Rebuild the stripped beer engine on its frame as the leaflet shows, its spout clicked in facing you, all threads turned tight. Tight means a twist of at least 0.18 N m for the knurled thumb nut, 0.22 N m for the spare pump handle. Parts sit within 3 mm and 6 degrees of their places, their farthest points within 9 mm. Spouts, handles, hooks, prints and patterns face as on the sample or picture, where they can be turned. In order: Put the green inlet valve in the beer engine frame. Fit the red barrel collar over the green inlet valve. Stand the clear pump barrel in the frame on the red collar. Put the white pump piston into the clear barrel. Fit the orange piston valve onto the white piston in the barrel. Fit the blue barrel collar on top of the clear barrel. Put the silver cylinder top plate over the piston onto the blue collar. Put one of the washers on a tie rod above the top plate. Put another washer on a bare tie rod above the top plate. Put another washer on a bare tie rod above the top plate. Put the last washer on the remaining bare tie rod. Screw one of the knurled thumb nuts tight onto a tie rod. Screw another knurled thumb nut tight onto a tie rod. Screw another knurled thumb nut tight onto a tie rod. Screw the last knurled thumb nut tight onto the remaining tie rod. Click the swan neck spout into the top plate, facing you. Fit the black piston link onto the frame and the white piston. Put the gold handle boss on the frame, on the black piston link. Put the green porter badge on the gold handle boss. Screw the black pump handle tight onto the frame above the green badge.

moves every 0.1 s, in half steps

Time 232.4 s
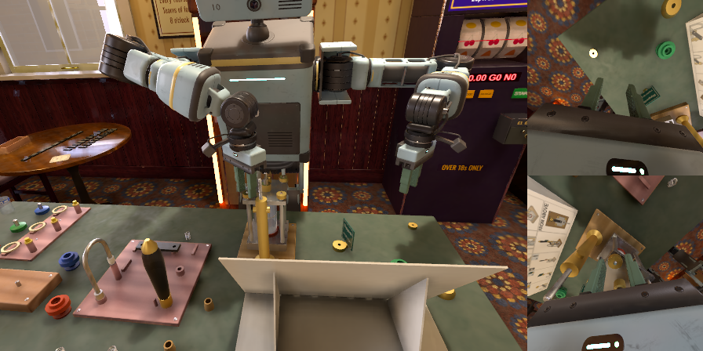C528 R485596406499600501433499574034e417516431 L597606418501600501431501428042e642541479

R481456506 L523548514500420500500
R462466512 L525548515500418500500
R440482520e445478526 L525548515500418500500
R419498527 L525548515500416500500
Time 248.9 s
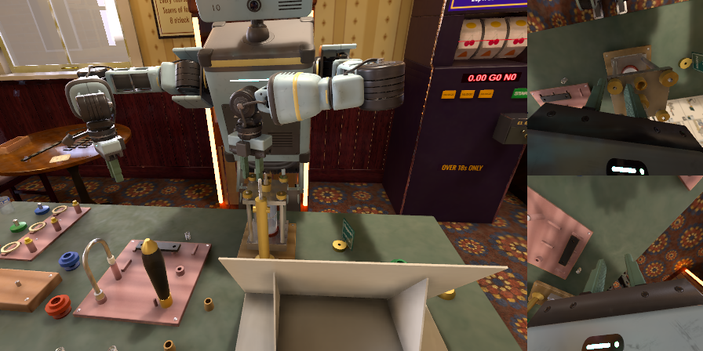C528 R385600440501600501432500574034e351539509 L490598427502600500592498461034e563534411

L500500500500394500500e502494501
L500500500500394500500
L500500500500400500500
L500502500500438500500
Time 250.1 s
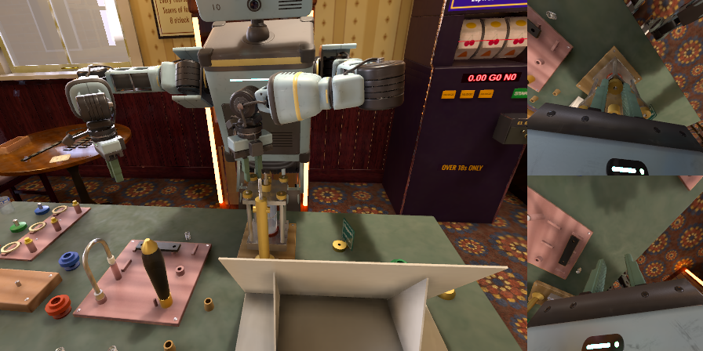C528 R385600440501600501432500574034e351539509 L490598427502600500589498546024e563534411

L498500499500544500500e500494500
L500500500500584500500
L500500500500604500500
L500500500500606500500
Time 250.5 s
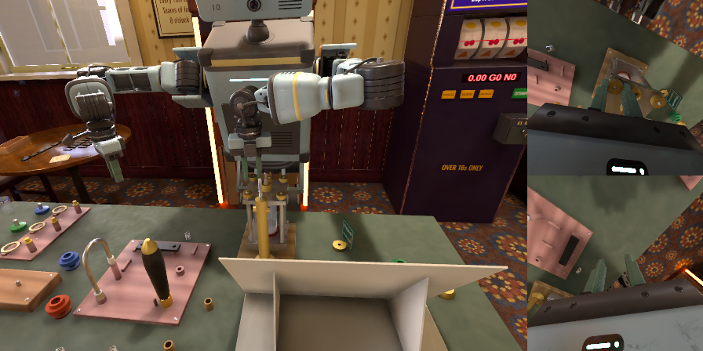C528 R385600440501600501432500574034e351539509 L490598427502600500600498505024e563534411

L500500500500606500500e500500500
L500500500500606500500
L500500500500606500500
L500500500500606500500e500500500
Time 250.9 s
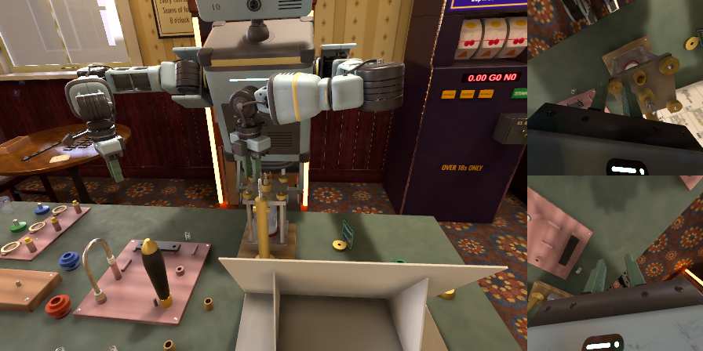C528 R385600440501600501432500574034e351539509 L490598427502600499566498425024e563535411

L500500500500606500500
L501500498500606500500
L501500498500608500500
L501500498500608500500e500498500
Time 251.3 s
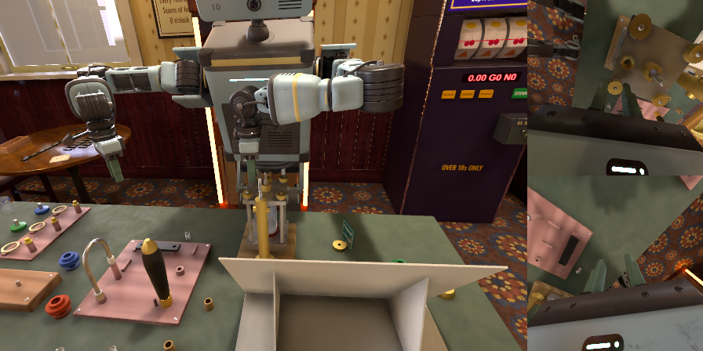C528 R385600441501600501432500574034e351539509 L490598427502600499491499400024e563535411

L501500498500606500500
L501500498500606500500
L501500496500606500500
L501500496500606500500e500498500
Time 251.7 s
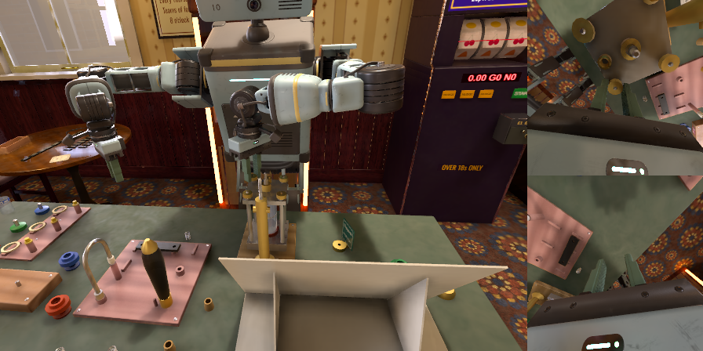C528 R385600441501600501432500574034e351539509 L490598427501600499422501438024e563536411

L501500496500606500500
L501500496498606499500
L499500496498606499500
L499500496498606499500e497496501
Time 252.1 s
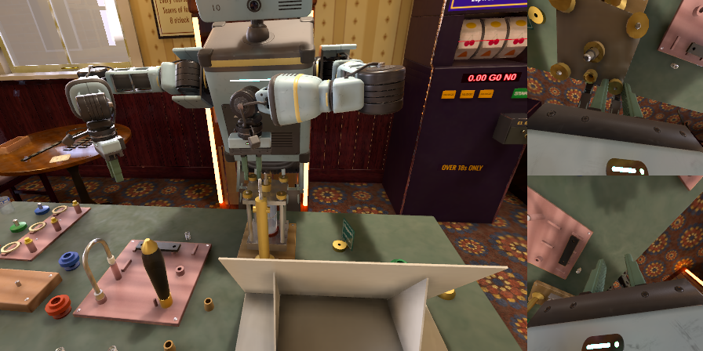C528 R385600441501600501432500574034e351539509 L490598427502600500401502514024e563536411

L499500496500606500500
L499500496500606500500
L499500496500606500500
L499500497499606502500e500496500
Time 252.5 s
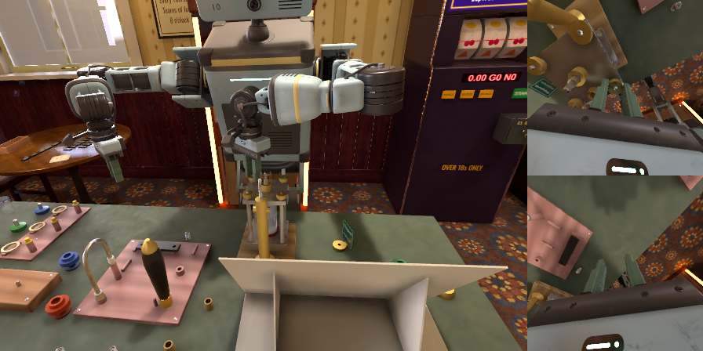C528 R385600441501600501432500574034e351539509 L490599427502600500441501581024e563537411

L499498497499606502500
L499498497500598500500
L499498497500562500500
hold
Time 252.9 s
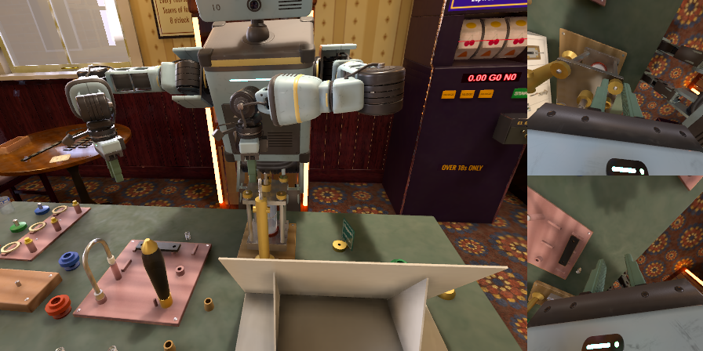C528 R385600440501600501432500574034e351539509 L490599427502600500503500600024e563536411

hold
L499498497499500502500
hold
hold
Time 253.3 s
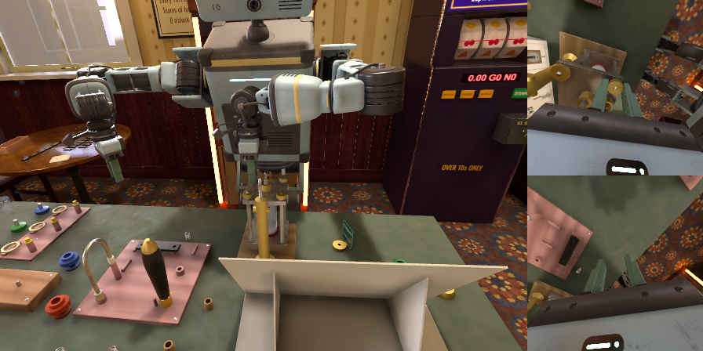C528 R385600440501600501432500574034e351539509 L490599427502600500505500600024e564537411

L498498499500498500510
hold
L498500499
hold
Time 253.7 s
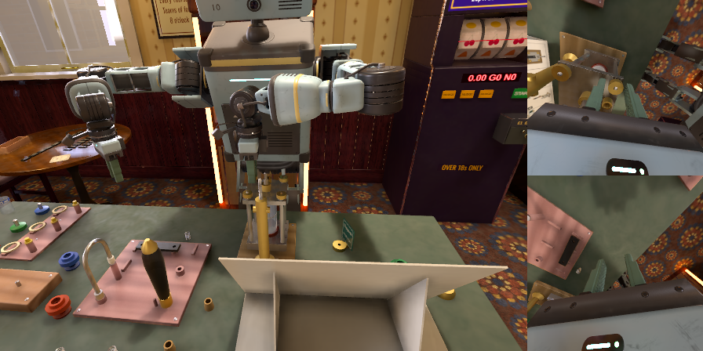C528 R385600440501600501432500574034e351539509 L490598427502600500505500600034e563536411

L500500500500492500500
L500500500500456500500
L500500500500418500500e500494500
L500500500500400500500
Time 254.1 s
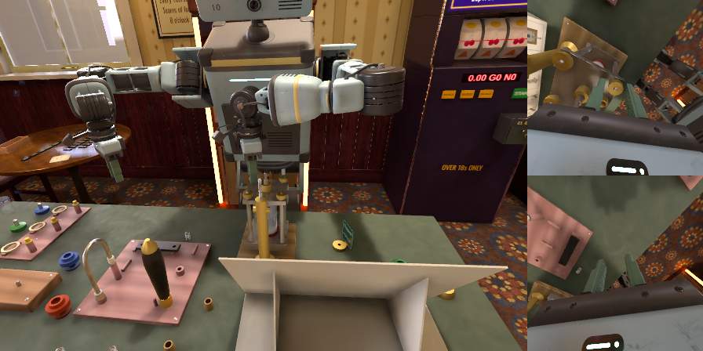C528 R385600440501600501432500574034e351539509 L490598427502600500473501596034e563536411

L500500500500398500500
L500500500500398500500
L500500500498396499500e500494500
L500500500498396499500
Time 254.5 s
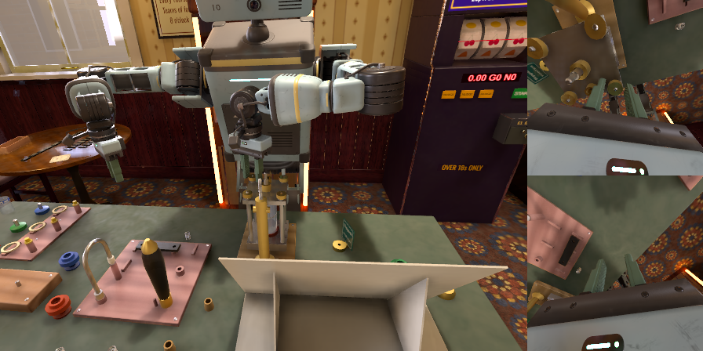C528 R385600440501600501432500574034e351539509 L490598427502600499413502549034e563536411

L500500500500396500500
L500500500500396500500e500498500
L500500500500396500500
L500500500500398500500e500494500
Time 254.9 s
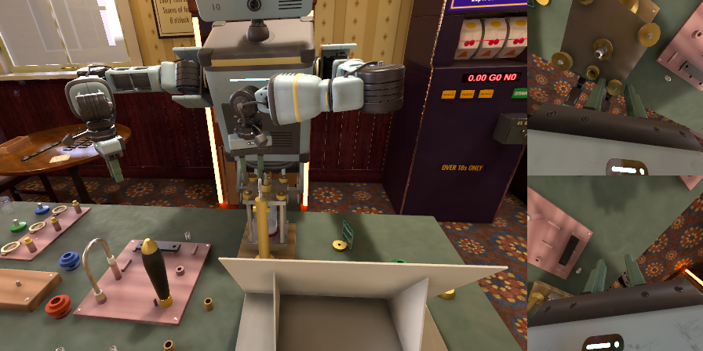C528 R385600440501600501432500574034e351539509 L490598427502600499404501473034e563535411

L500500500500398500500
L500500500500396500500
L500500500500396500500e500496500
L500500500500396500500
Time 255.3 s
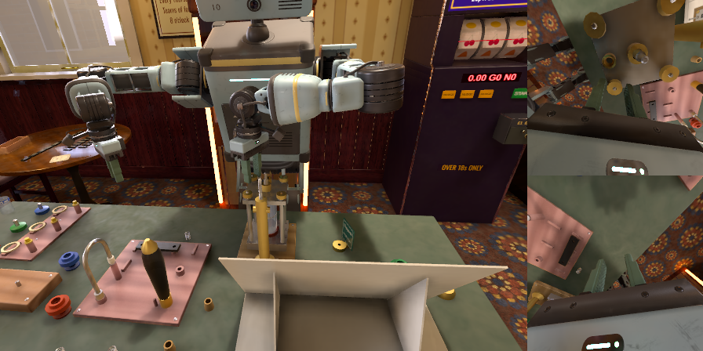C528 R385600440501600501432500574034e351539509 L490599427502600499451500413034e563535411

L500498500500396500500
L500500500500396500500
L500500500500396500500e500494500
L500500500500396500500
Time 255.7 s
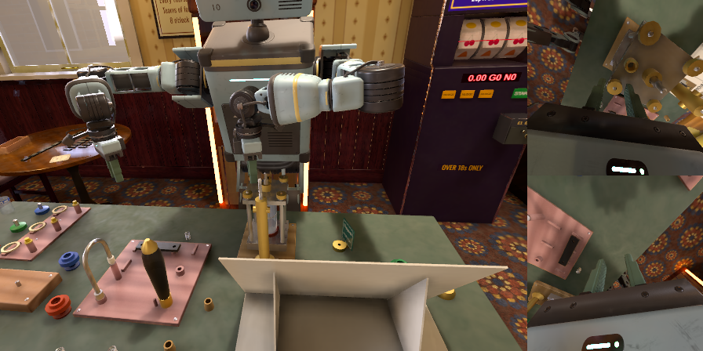C528 R385600440501600501432500574034e351539509 L490598427502600499527499404034e563535411

L500500500500398500500
L500500500500398500500e500496500
L500500500500396500500
L500500500500396500500
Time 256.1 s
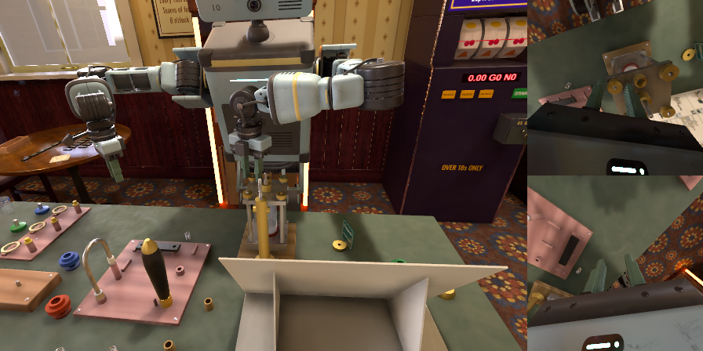C528 R385600440501600501432500574034e351539509 L490598427502600499587498451034e563534411

L500500500500404500500
L500500500500440500500e502494501
L500500500500478500500
hold
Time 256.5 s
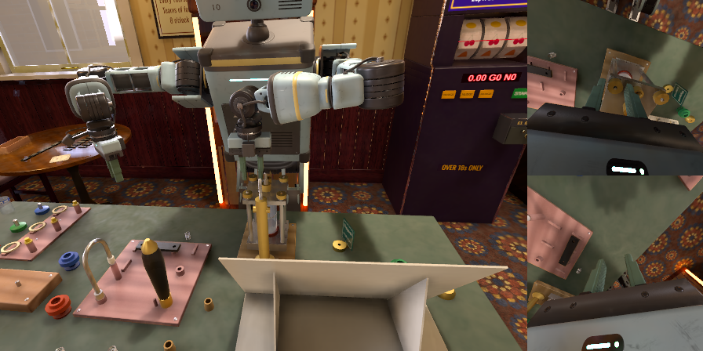C528 R385600440501600501432500574034e351539509 L490598427502600499600498496034e563533411

hold
L500500500500502500466
hold
hold
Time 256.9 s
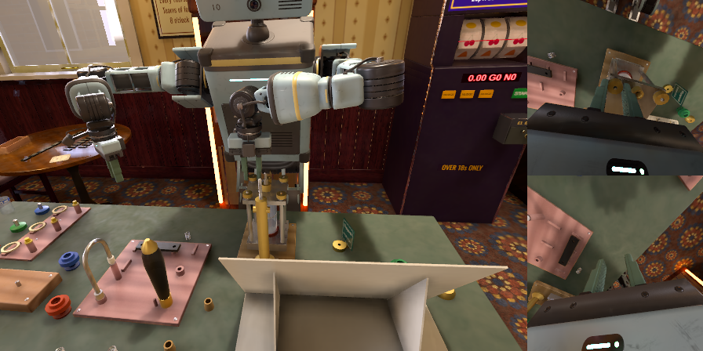C528 R385600440501600501432500574034e351539509 L490598427502600499600498495025e563533411

hold
L500500500500506500500
L500500500500542500500
L500500500500582500500
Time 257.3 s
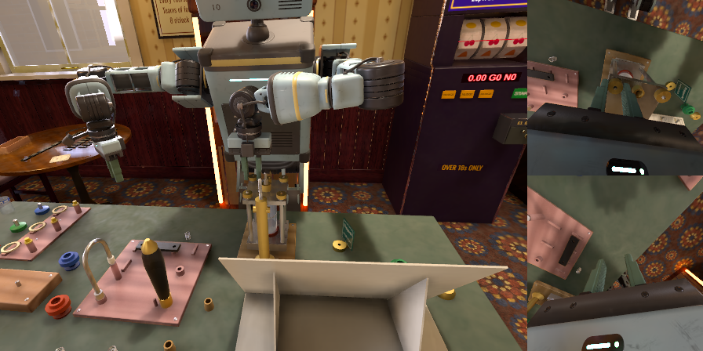C528 R385600440501600501432500574034e351539509 L490598427502600499599498489024e563534411

L500500500500600500500
L500500500500604500500e500500500
L500500500500604500500
L502500501500604500500
